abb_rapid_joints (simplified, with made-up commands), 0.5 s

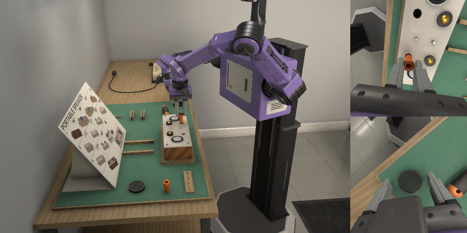R joints 115 113 62 134 -37 -124 -63, 268 -368 55, -23 25 -94, 75 67 0, 76. L joints 141 4 54 104 -20 -70 -23, 401 -26 142, 0 0 -100, 94 -33 0, 23. Torso joints 689. Base. Camera 871 1084 732, -33 -83 -45, -92 39 -4
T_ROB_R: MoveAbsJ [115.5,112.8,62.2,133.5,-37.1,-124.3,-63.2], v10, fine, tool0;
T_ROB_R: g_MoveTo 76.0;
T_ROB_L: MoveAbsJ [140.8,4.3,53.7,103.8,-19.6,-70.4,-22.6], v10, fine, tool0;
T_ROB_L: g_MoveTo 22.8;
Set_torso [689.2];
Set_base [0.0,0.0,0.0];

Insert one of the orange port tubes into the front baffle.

T_ROB_R: MoveAbsJ [115.5,112.7,62.1,133.5,-37.2,-124.3,-63.2], v10, fine, tool0;
T_ROB_L: MoveAbsJ [140.3,4.0,53.4,104.0,-20.3,-69.3,-22.7], v10, fine, tool0;
T_ROB_L: g_MoveTo 13.4;
Set_base [0.1,0.0,0.0];
